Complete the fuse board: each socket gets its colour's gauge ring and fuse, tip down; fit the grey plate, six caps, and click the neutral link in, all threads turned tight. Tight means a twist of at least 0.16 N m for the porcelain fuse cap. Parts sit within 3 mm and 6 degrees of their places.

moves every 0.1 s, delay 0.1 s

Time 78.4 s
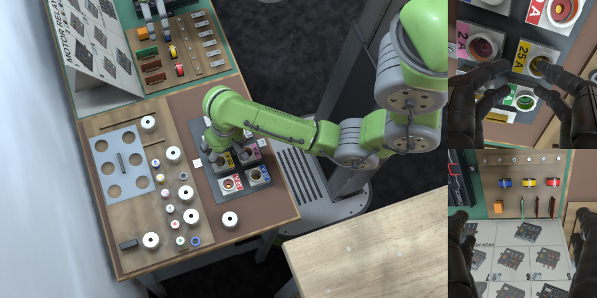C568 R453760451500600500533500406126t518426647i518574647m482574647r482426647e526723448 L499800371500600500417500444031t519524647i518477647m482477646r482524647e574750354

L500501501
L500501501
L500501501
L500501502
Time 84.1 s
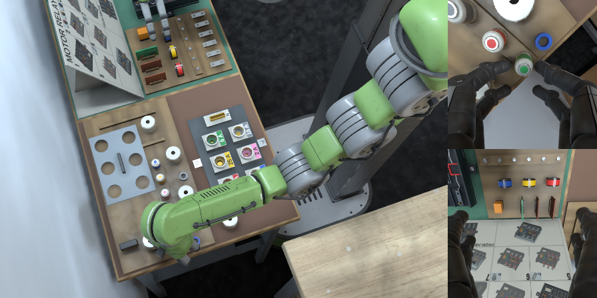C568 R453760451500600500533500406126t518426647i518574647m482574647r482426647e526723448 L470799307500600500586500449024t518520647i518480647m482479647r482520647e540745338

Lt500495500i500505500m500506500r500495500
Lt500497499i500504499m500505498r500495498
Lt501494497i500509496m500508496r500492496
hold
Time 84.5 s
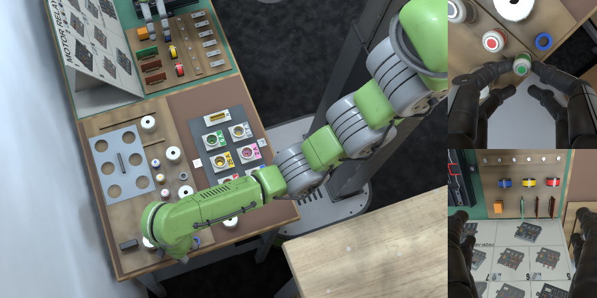C568 R453760451500600500533500406126t518426647i518574647m482574647r482426647e526723448 L470799307500600500586500449018t518517647i518483647m482487645r482512645e540745338

Lt500493498i500510497m500506498r500494498
hold
hold
hold
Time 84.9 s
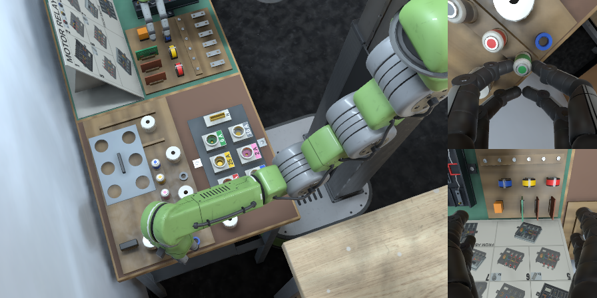C568 R453760451500600500533500406126t518426647i518574647m482574647r482426647e526723448 L470799307500600500586500449017t518516647i518483647m482492643r482507643e540745338

hold
L501491500
L501480501
L502467501
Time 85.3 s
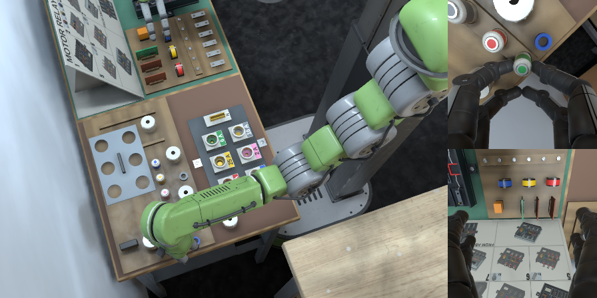C568 R453760451500600500533500406126t518426647i518574647m482574647r482426647e526723448 L470797307500600500586500449017t518516647i518483647m482492644r482507644e540745338

L503460505
L506466522500501500500
L511479541
L514491555501502499500
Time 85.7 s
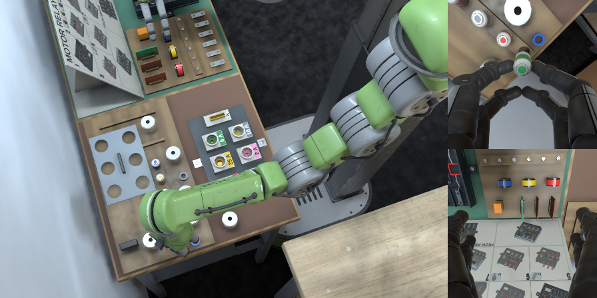C568 R453760451500600500533500406126t518426647i518574647m482574647r482426647e526723448 L472783313499600500585500448017t518516647i518483647m482492644r482507644e542744342

L516496561501503499500
L517499564
L517500564500502500500
L517501564501503499500
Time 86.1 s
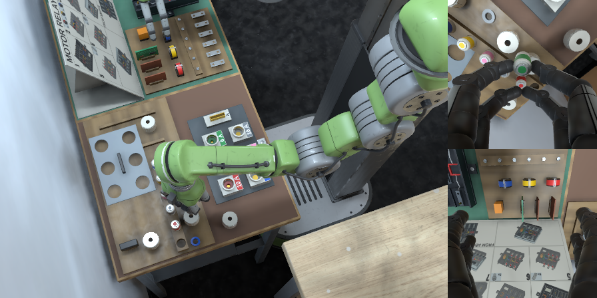C568 R453760451500600500533500406126t518426647i518574647m482574647r482426647e526723448 L478781339499600499584500446017t518516647i518483647m482492644r482507644e551747351

L517501564501503499500
L517502563
L517506560501502500500
L513515546
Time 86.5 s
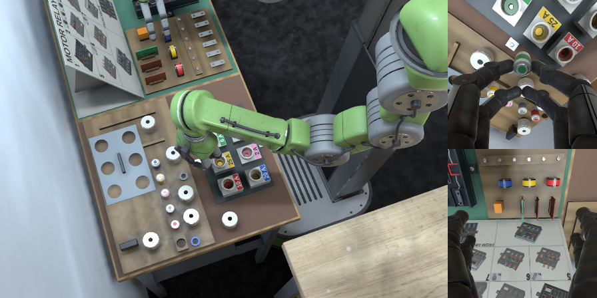C568 R453760451500600500533500406126t518426647i518574647m482574647r482426647e526723448 L485782366500600499582500443017t518516647i518483647m482492644r482507644e557748357

L509524529
L504526514501501500500
L502521504
L501512500
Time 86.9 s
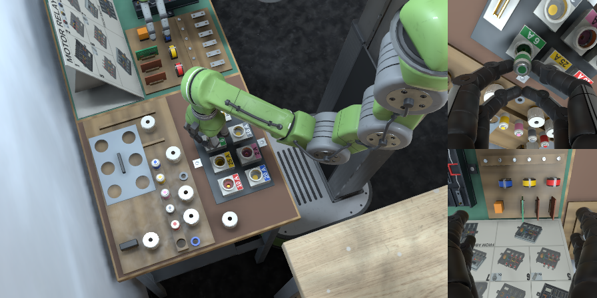C568 R453760451500600500533500406126t518426647i518574647m482574647r482426647e526723448 L488791377500600499581500441017t518516647i518483647m482492644r482507644e560752358

L502504499501500500500
hold
hold
hold
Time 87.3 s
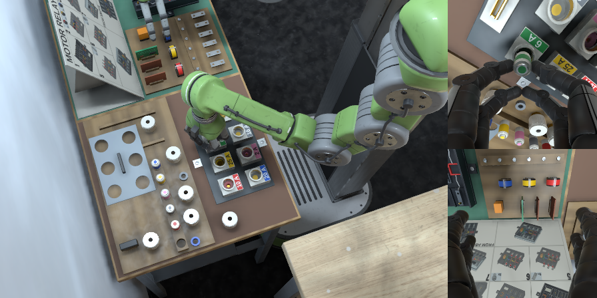C568 R453760451500600500533500406126t518426647i518574647m482574647r482426647e526723448 L488793376500600500581500441017t518516647i518483647m482492644r482507644e560752358

L502500499
L502502499
L502504499
L501505500
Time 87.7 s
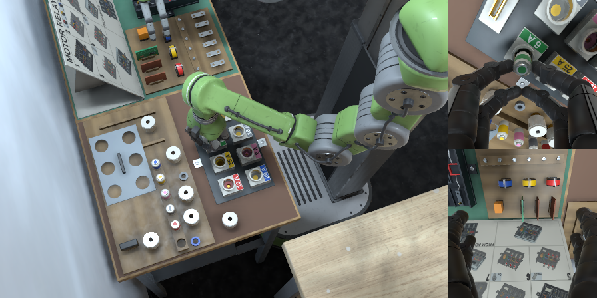C568 R453760451500600500533500406126t518426647i518574647m482574647r482426647e526723448 L489794376500600500581500441017t518516647i518483647m482492644r482507644e561753358

L501507500
L501507500
L501506500
hold
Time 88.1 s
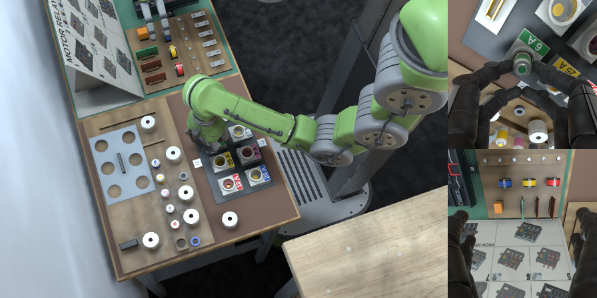C568 R453760451500600500533500406126t518426647i518574647m482574647r482426647e526723448 L489797376500600500581500441017t518516647i518483647m482492644r482507644e561753358

hold
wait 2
Lt500497499i500505499
L501500499t500499500i500501500
Lt500501500i500499500m500499500r500501500
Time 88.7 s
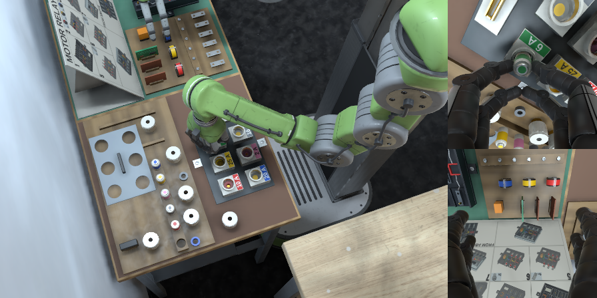C568 R453760451500600500533500406126t518426647i518574647m482574647r482426647e526723448 L489798376500600500581500441018t518516647i518483647m482492644r482507644e561753358

Lt500502500i500498500m500498500r500502500
Lt500502499m500497500r500503500
Lt500503499i500497499m500496500r500504500
Lt500505500i500495500m500490502r500510502
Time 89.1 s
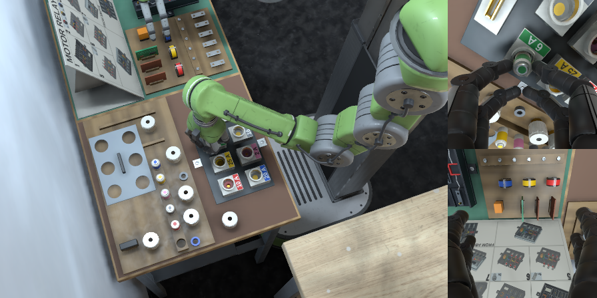C568 R453760451500600500533500406126t518426647i518574647m482574647r482426647e526723448 L489798376500600500581500441022t518519647i518481647m482490644r482509644e561753358

Li500496499m500490502r500511502
Li500498500m500491502r500510502
Lm500494502
Lr500504501
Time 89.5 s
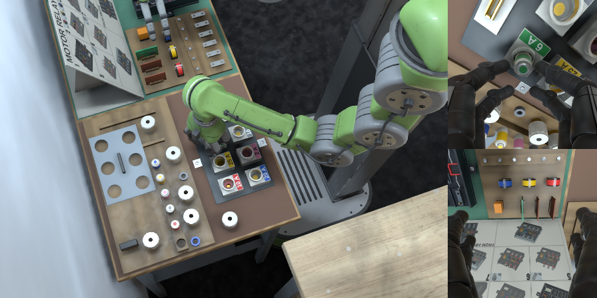C568 R453760451500600500533500406126t518426647i518574647m482574647r482426647e526723448 L489798376500600500581500441030t518523647i518477646m482480646r482520646e561753358

hold
Lm500499500
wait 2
L501490500t500501500i500499500m500498500r500502500
L501481498500501500500
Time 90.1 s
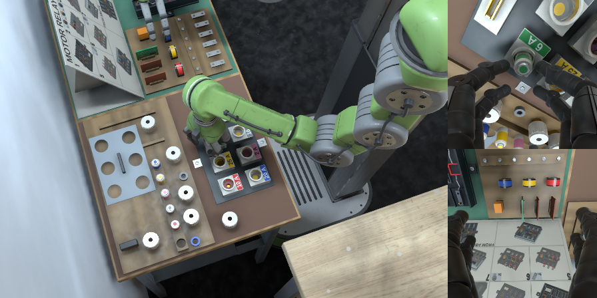C568 R453760451500600500533500406126t518426647i518574647m482574647r482426647e526723448 L489797376500600500581500441030t518523647i518477647m482477647r482523646e561753358

L498476486500507500500
L496477471500513500500i500499500
L492484454500519500500
L490493441500523500500
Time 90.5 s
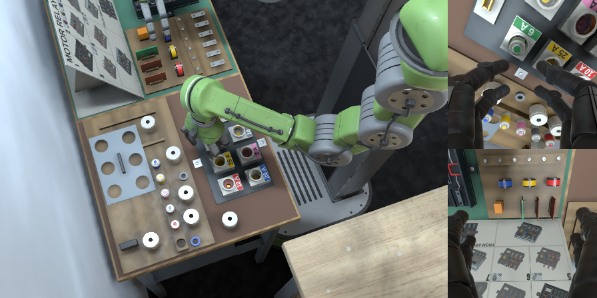C568 R453760451500600500533500406126t518426647i518574647m482574647r482426647e526723448 L487788368499600501572501431032t518524647i518476647m482476647r482524646e559751356

L488498435499524500500
L488500435499524500500
L489504438499524500500
L490508444499522500500e486493485
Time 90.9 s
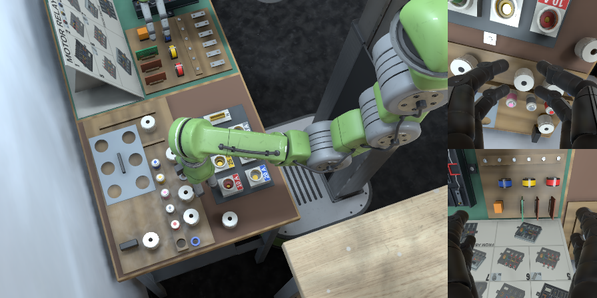C568 R453760451500600500533500406126t518426647i518574647m482574647r482426647e526723448 L481787341500600501544501410032t518524647i518476647m482476647r482524646e553748350

L494512462499516500500e491496490
L497514481499509501500e496500495
L500510493499504501500e500503499
Le500501500
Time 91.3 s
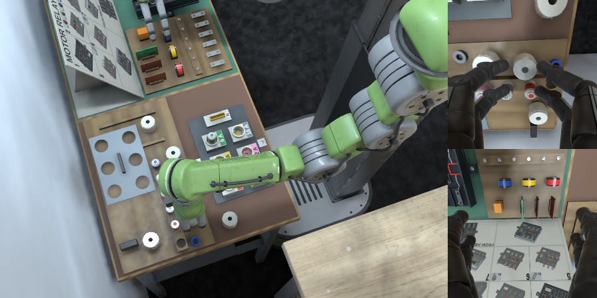C568 R453760451500600500533500406126t518426647i518574647m482574647r482426647e526723448 L479793327500600501525501403032t518524647i518476647m482476647r482525646e551747347

hold
hold
L501506500499500500500
L501512500
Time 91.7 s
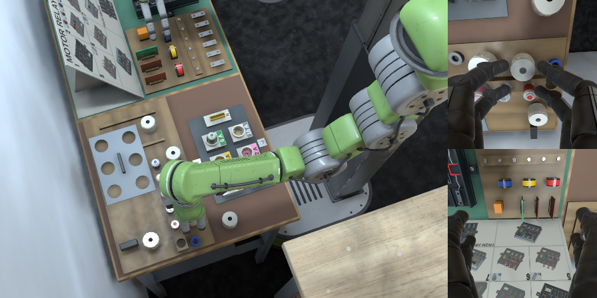C568 R453760451500600500533500406126t518426647i518574647m482574647r482426647e526723448 L479793327500600500524500403032t518524647i518476647m482476647r482525646e551748347

L501515500
L501514500
L501510500
L501506500
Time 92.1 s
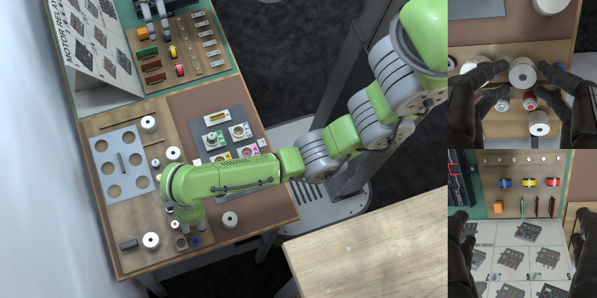C568 R453760451500600500533500406126t518426647i518574647m482574647r482426647e526723448 L479799327500600500524500403032t518524647i518476647m482476647r482525646e552749347

hold
hold
hold
Lt500494500i500505500m500505500r500496500
hold
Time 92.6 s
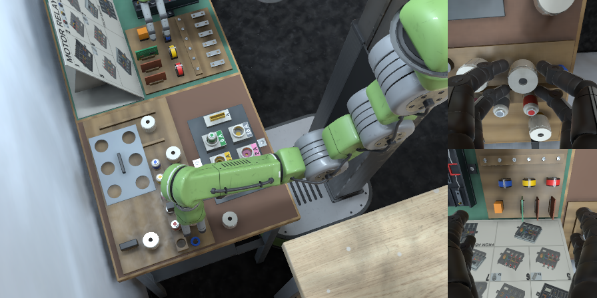C568 R453760451500600500533500406126t518426647i518574647m482574647r482426647e526723448 L479800327500600500524500403032t518524647i518476647m482476647r482524646e552749348

Lt500494500i500505500m500505500r500496500
Li500505500m500505500r500496500
Lr500496501
Lt500497499i500503499m500504499r500498500
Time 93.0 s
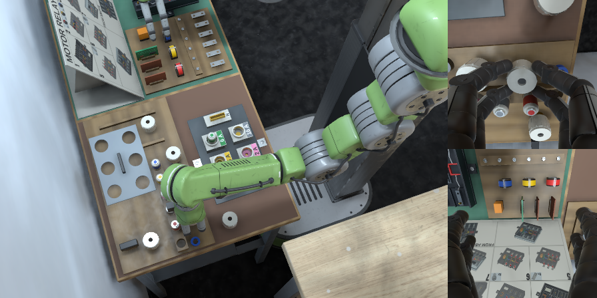C568 R453760451500600500533500406126t518426647i518574647m482574647r482426647e526723448 L479800327500600500524500403021t518518647i518481647m482481647r482519647e552749348

Lt500493497i500508497m500508497r500493497
Lt500490497i500511496m500511496r500490496
Lt500492497i500508497m500509497r500492497
Li500509497m500510497
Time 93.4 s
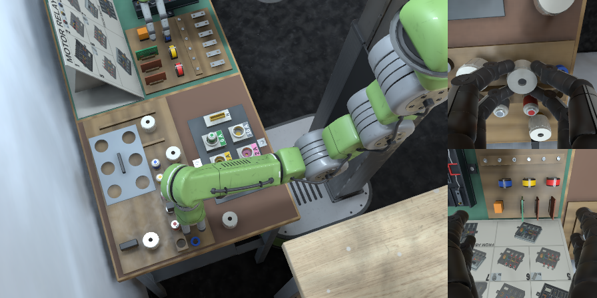C568 R453760451500600500533500406126t518426647i518574647m482574647r482426647e526723448 L479800327500600500524500403017t518516646i518483646m482483646r482517646e552749348

Li500508497m500509497r500494498
Lt500494498m500508497r500495498
Li500507497
Li500507498m500507497
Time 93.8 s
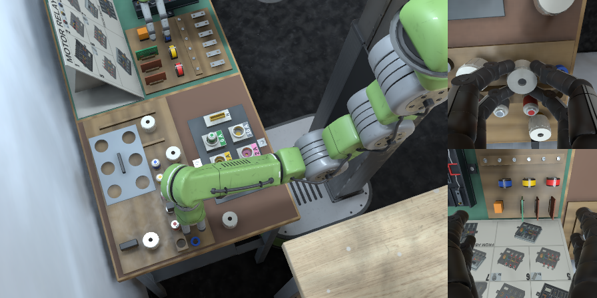C568 R453760451500600500533500406126t518426647i518574647m482574647r482426647e526723448 L479800327500600500524500403017t519516646i518483646m482483646r482517646e552749348

hold
Lm500508497r500494498
Li500508497
Lt499493497i500509497
hold
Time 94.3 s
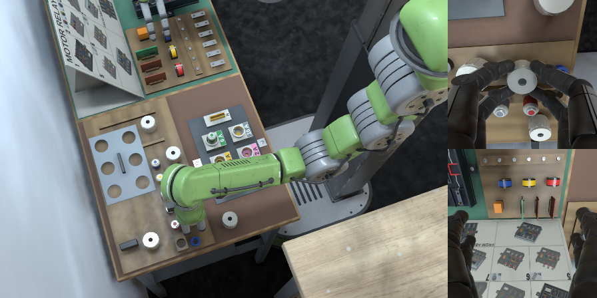C568 R453760451500600500533500406126t518426647i518574647m482574647r482426647e526723448 L479800327500600500524500403017t519516646i518483646m482483646r482517645e552749348

hold
L501492500t500492497i500510496m500510496r500492497
L501482500t500491497i500511496m500512496r500491497
L501468500t500490496i500512495r500490496
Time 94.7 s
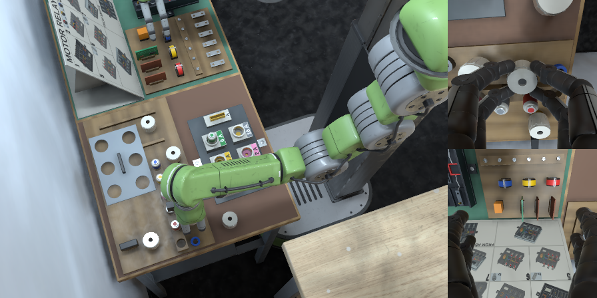C568 R453760451500600500533500406126t518426647i518574647m482574647r482426647e526723448 L479797327500600500524500403016t519516646i518484646m482484646r482517645e552748347

L503460501t499489496i500513495m500513495r500489496
L515464502500500500500t499488495i500514494m500515494r500487495
L531476504
L547487505t500489496m501514495r501488496
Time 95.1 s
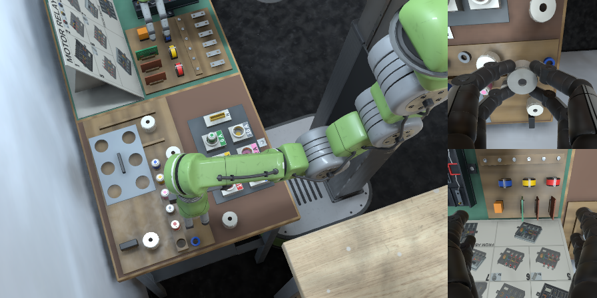C568 R453760451500600500533500406126t518426647i518574647m482574647r482426647e526723448 L485783328499600500525500403015t519515646i518484645m482484646r482516645e556746348

L558495506
L562500507
L561504507i501513495m501513495r501489496
L550511506
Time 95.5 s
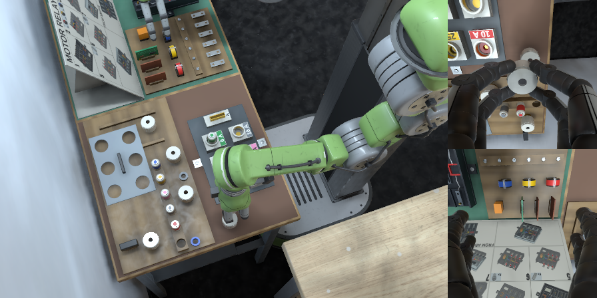C568 R453760451500600500533500406126t518426647i518574647m482574647r482426647e526723448 L510782330498600500524500403015t519515646i518484645m482484646r482516645e578746355

L537520505t499491496i501511496m501512496r501490497
L521533502
L508541500i501511496m501511496r501491497
L501535500i501511497m501511496r501491497
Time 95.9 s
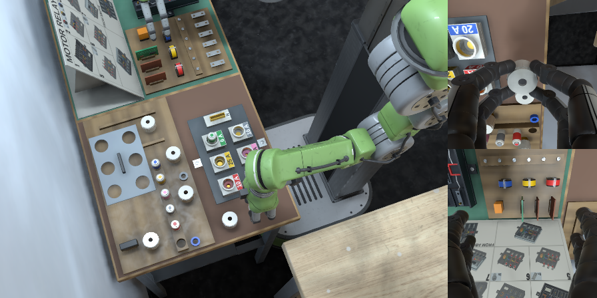C568 R453760451500600500533500406126t518426647i518574647m482574647r482426647e526723448 L520795331500600500524500403016t519516646i518484645m482484646r482516646e589750360

L500523500t499490496i501511496m501512495r501490496
L501513500i501512495m501513495r501489496
L502507501
L502504501i501512495m501513495r501490496
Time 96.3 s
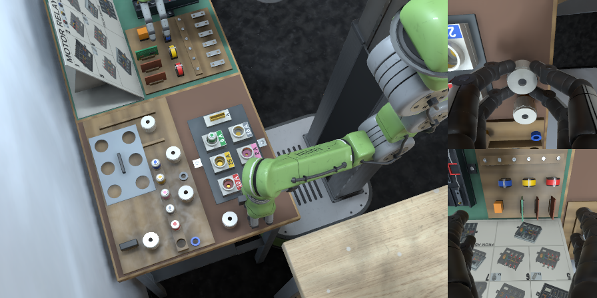C568 R453760451500600500533500406126t518426647i518574647m482574647r482426647e526723448 L520802331500600500524500403016t519516646i518484645m482484646r482516645e590751360

L501503500
Li501512496m501513495r501490496
Li501512496m501513495r501490496
Lt499489496i501513495m501514495r501489496
Li501513495m501514495r501489496
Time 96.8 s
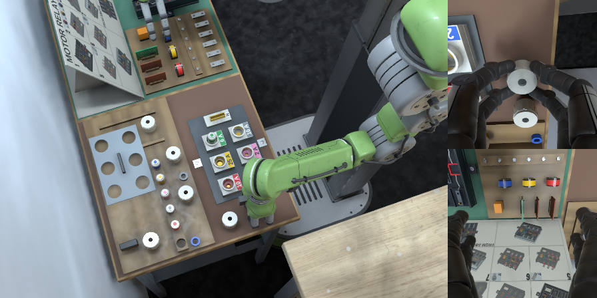C568 R453760451500600500533500406126t518426647i518574647m482574647r482426647e526723448 L520803331500600500524500403016t519516646i518483646m482483646r482516645e590751360

Lt500492497i501510496m501510496r501492497
Lt500497499i500503499m500504499r500497499
Lt500501500i500499500m500499500r500501500
L501501500t500502500i500499500m500499500r500501500
Lt500502500i500499500m500498500r500502500
Lt500502500i500498500m500498500r500502500
Lt500506500i500495500m500495500r500506500
Lt500506500i500493500m500494500r500507501
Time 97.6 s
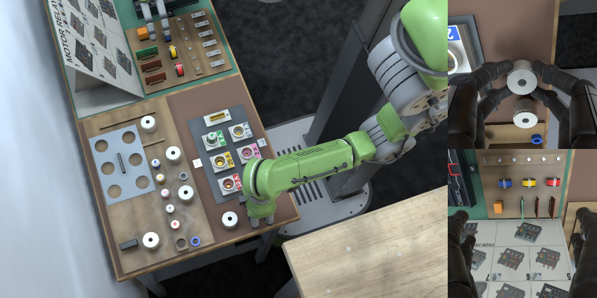C568 R453760451500600500533500406126t518426647i518574647m482574647r482426647e526723448 L520803331500600500524500403023t519520646i518480646m482480646r482520645e591751360

Li500495500
Li500498501r500502501
Lm500499500
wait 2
L501491500t500499500i500502499m500501500r500498499
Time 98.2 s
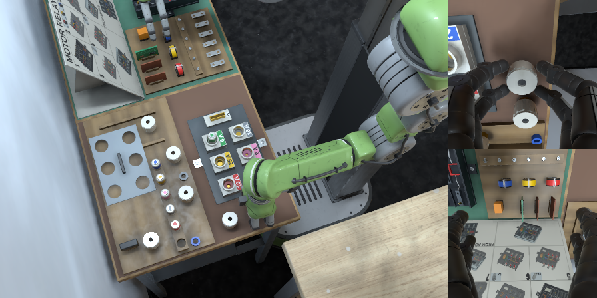C568 R453760451500600500533500406126t518426647i518574647m482574647r482426647e526723448 L520803331500600500524500403032t519524646i518476647m482475646r482524647e591751360

L500482500500502500500t500495499i500509498m500508499r500491498
L499471499500510500500t500499500i500503500m500501500r500498500
L496466498500522500500t500495499i500509498m500508498r500492498
L490472495500536500500t500502501i500496501m500498501r500504501
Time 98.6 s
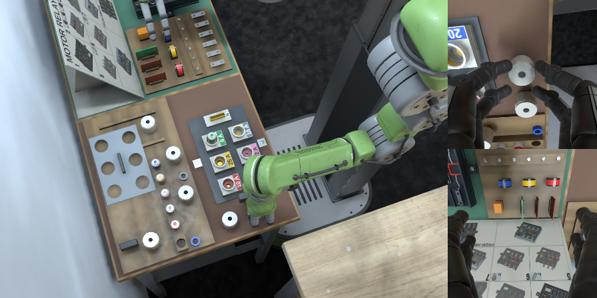C568 R453760451500600500533500406126t518426647i518574647m482574647r482426647e526723448 L519794331499600500514500401025t519521646i518481646m482479646r482520646e588750359

L483484491500546499500
L480492489500551499500
L478495489500552500500
L478497489500552500500
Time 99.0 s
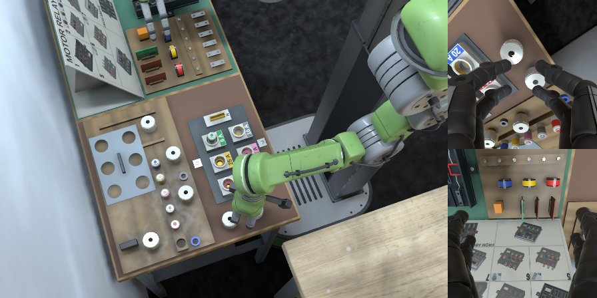C568 R453760451500600500533500406126t518426647i518574647m482574647r482426647e526723448 L512788327500600500449500414029t519523647i518478647m482478647r482523646e579746355

L478498489500552500500
L479498488499552501500
L479499488500552501500
L478499489500552501500
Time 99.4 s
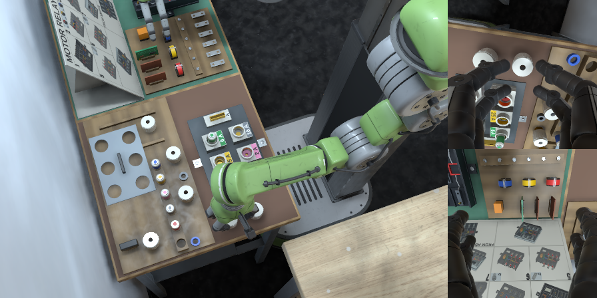C568 R453760451500600500533500406126t518426647i518574647m482574647r482426647e526723448 L502787322500600500403500474030t519523647i518477647m482478647r482523646e569743351

L478500489500553501500
L478502489499553501500
L479503489499551501500
L481506490500549501500
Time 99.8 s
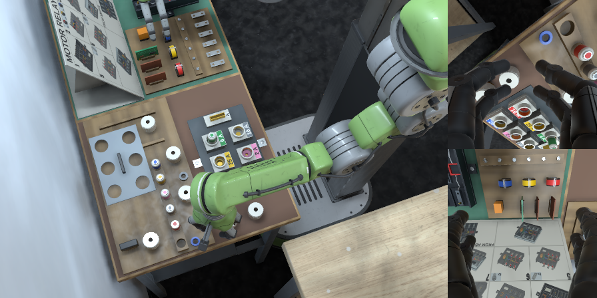C568 R453760451500600500533500406126t518426647i518574647m482574647r482426647e526723448 L492788318500600500413501549030t519523647i518477647m482478647r482523646e560740347

L484508491500545501500
L490510494500534501500
L496509498500521501500
L500506500500510501500
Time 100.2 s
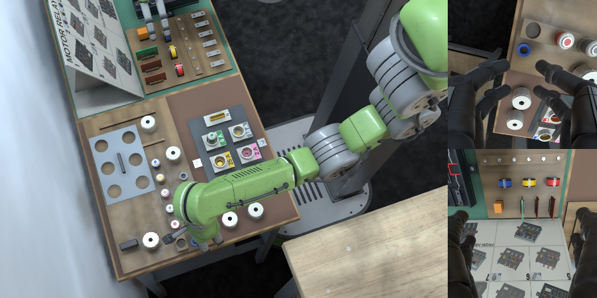C568 R453760451500600500533500406126t518426647i518574647m482574647r482426647e526723448 L486792315500600500454500589030t519523647i518477647m482478647r482523646e556739345

hold
hold
hold
L501506500
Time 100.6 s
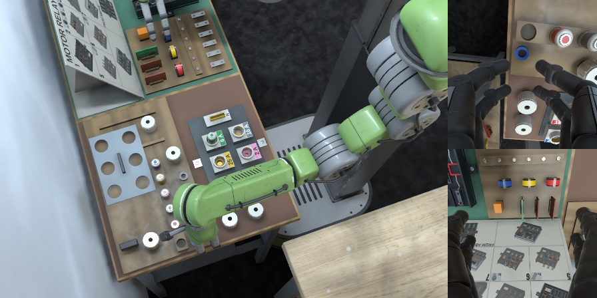C568 R453760451500600500533500406126t518426647i518574647m482574647r482426647e526723448 L486793315500600500459500591030t519523647i518477647m482478647r482523646e556739345

L502513499
L502520499
L501523500499500500500
L501521500
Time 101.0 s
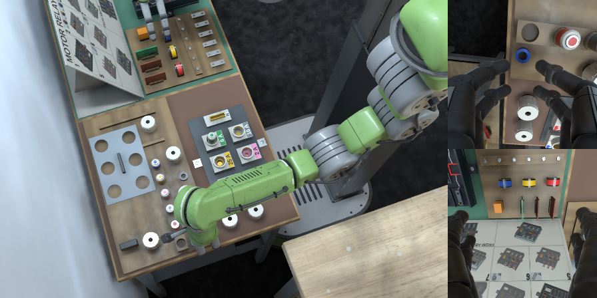C568 R453760451500600500533500406126t518426647i518574647m482574647r482426647e526723448 L486800314500600500459500591030t519523647i518477647m482478647r482523646e556741346

L501517500
L501511500
L501506500
hold
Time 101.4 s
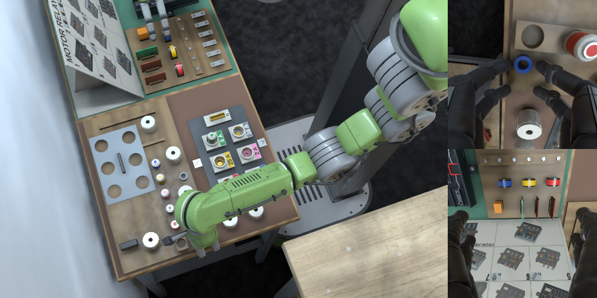C568 R453760451500600500533500406126t518426647i518574647m482574647r482426647e526723448 L486806314500600499459501591030t519523647i518477647m482478647r482523646e557743346

hold
L501500500t500497500i500503500m500503500r500498500
Lt500495500i500505500m500505500r500496500
Lt500495500m500502500
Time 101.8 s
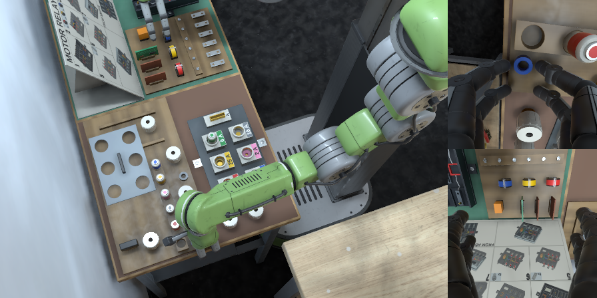C568 R453760451500600500533500406126t518426647i518574647m482574647r482426647e526723448 L486806314500600499459501591025t519521647i518479647m482478647r482522646e557743346

Lt500495500i500505500m500500499r500496500
Lt500495500i500505500r500496500
Lt499500500i500501500r500496501
Lt500498499i500502499r500498500
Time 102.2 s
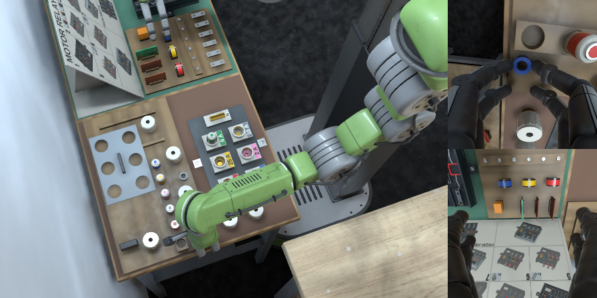C568 R453760451500600500533500406126t518426647i518574647m482574647r482426647e526723448 L486806314500600499459501591020t519517647i518481647m482478646r482517647e557743346

Lt500495498i500508497m500505499r500496498
Lt500492497i500511496m500509498r500494497
Lt500493498
hold
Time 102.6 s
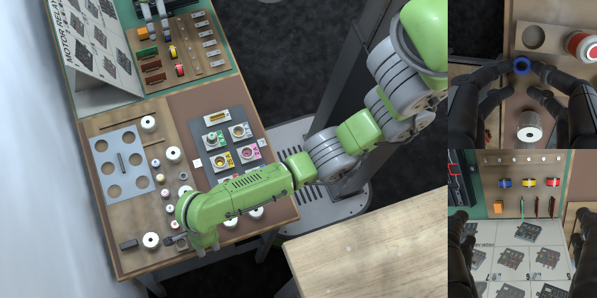C568 R453760451500600500533500406126t518426647i518574647m482574647r482426647e526723448 L486807314500600499459501591019t519516646i518481647m482485645r482512644e557743346

hold
hold
L501492501
L501481501
L500466500500499500500
